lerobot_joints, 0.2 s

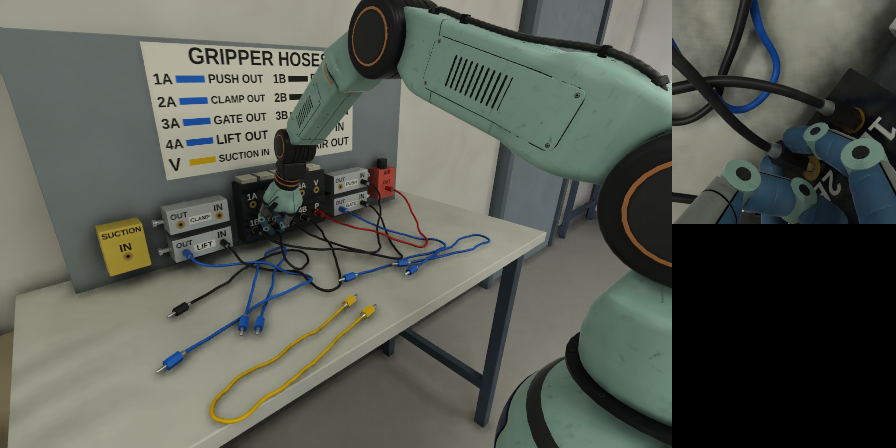R joints 3 55 65 7 29 -11, 722 -27 54, 40 3 -91, 91 5 40, 20, tips 0 28 100, 11 2 145, -13 -2 143. Torso joints 281. Base. Camera -42 385 413, 72 -58 -37, -63 -78 -1
{"j1.pos": 3.0, "j2.pos": 55.1, "j3.pos": 65.4, "j4.pos": 6.6, "j5.pos": 28.5, "j6.pos": -11.1, "grip.pos": 14, "thumb_x.pos": 0.0, "thumb_y.pos": 28.3, "thumb_z.pos": 100.3, "index_x.pos": 11.4, "index_y.pos": 1.5, "index_z.pos": 145.1, "middle_x.pos": -13.5, "middle_y.pos": -1.8, "middle_z.pos": 142.8, "t1.pos": 281.4, "forward.pos": 0.0, "left.pos": 0.0, "turn_left.pos": 0.0}

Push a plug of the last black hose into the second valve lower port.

{"j1.pos": 4.5, "j2.pos": 55.2, "j3.pos": 65.0, "j4.pos": 13.5, "j5.pos": 29.3, "j6.pos": -23.6, "grip.pos": 3, "thumb_x.pos": 0.0, "thumb_y.pos": 28.2, "thumb_z.pos": 101.0, "index_x.pos": -7.1, "index_y.pos": -1.8, "index_z.pos": 135.5, "middle_x.pos": 3.6, "middle_y.pos": -0.9, "middle_z.pos": 135.1, "t1.pos": 281.5, "forward.pos": 0.1, "left.pos": -0.1, "turn_left.pos": 0.0}
